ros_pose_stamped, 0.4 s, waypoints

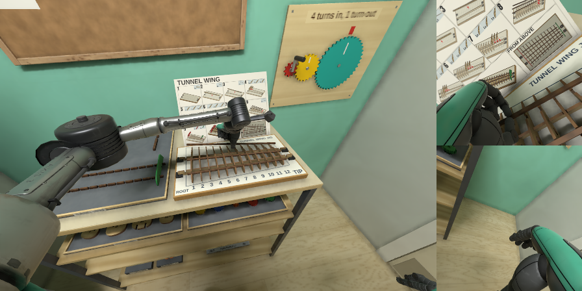R 301 -432 711, 0 0 -100, 100 0 0, 96, tips 15 -12 123, 21 106 124, 4 106 125, -13 107 122, -28 104 102. L 607 110 909, -1 5 -100, -92 -40 -1, 0, tips 18 -37 106, 19 -54 108, 7 -44 64, -10 -42 57, -22 -41 52. Base. Head 15 30. Camera 155 24 1280, 74 23 -63, 26 -96 -4
right_pose: {position: {x: 0.3011, y: -0.4325, z: 0.7111}, orientation: {x: 0.707, y: 0.707, z: 0.000, w: 0.002}}
right_gripper: {position: 0.0960}
right_thumb: {thumb_x: 0.0150, thumb_y: -0.0121, thumb_z: 0.1230}
right_index: {index_x: 0.0211, index_y: 0.1057, index_z: 0.1242}
right_middle: {middle_x: 0.0040, middle_y: 0.1063, middle_z: 0.1253}
right_ring: {ring_x: -0.0125, ring_y: 0.1067, ring_z: 0.1216}
right_little: {little_x: -0.0281, little_y: 0.1044, little_z: 0.1022}
left_pose: {position: {x: 0.6070, y: 0.1103, z: 0.9094}, orientation: {x: -0.837, y: 0.546, z: 0.018, w: 0.021}}
left_gripper: {position: 0.0000}
left_thumb: {thumb_x: 0.0175, thumb_y: -0.0365, thumb_z: 0.1056}
left_index: {index_x: 0.0189, index_y: -0.0537, index_z: 0.1077}
left_middle: {middle_x: 0.0067, middle_y: -0.0444, middle_z: 0.0643}
left_ring: {ring_x: -0.0098, ring_y: -0.0415, ring_z: 0.0574}
left_little: {little_x: -0.0219, little_y: -0.0414, little_z: 0.0520}
base: {forward: 0.0000, left: 0.0000, turn_left: 0.000}
head: {pan: 0.270, tilt: 0.531}

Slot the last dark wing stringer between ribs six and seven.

right_pose: {position: {x: 0.3010, y: -0.4324, z: 0.7111}, orientation: {x: 0.707, y: 0.707, z: 0.000, w: 0.002}}
right_thumb: {thumb_x: 0.0149, thumb_y: -0.0120, thumb_z: 0.1231}
right_index: {index_x: 0.0211, index_y: 0.1056, index_z: 0.1243}
right_ring: {ring_x: -0.0126, ring_y: 0.1067, ring_z: 0.1216}
left_pose: {position: {x: 0.6071, y: 0.1106, z: 0.8992}, orientation: {x: -0.835, y: 0.549, z: 0.011, w: 0.011}}
left_thumb: {thumb_x: 0.0185, thumb_y: -0.0397, thumb_z: 0.1045}
left_index: {index_x: 0.0195, index_y: -0.0500, index_z: 0.1056}
left_middle: {middle_x: 0.0067, middle_y: -0.0446, middle_z: 0.0650}
left_ring: {ring_x: -0.0098, ring_y: -0.0417, ring_z: 0.0573}
left_little: {little_x: -0.0216, little_y: -0.0414, little_z: 0.0519}
base: {forward: 0.0000, left: 0.0001, turn_left: 0.000}
